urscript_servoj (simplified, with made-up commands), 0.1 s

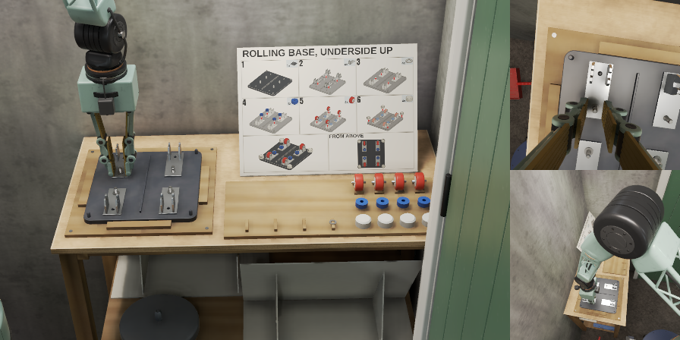R joints 20 43 118 0 19 -20, 656 -230 49, -1 0 -100, 1 -100 0, 26. Torso joints 145. Base. Camera -916 -568 1145, 81 1 -58, 0 -100 -2
servoj([0.3507, 0.7501, 2.0636, -0.0076, 0.3360, -0.3525])
rq_move(217)
set_torso([0.145])
set_base([0.000, 0.000, 0.0000])

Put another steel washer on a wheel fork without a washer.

servoj([0.3520, 0.7260, 2.0643, -0.0085, 0.3590, -0.3528])
set_base([0.000, 0.000, 0.0001])
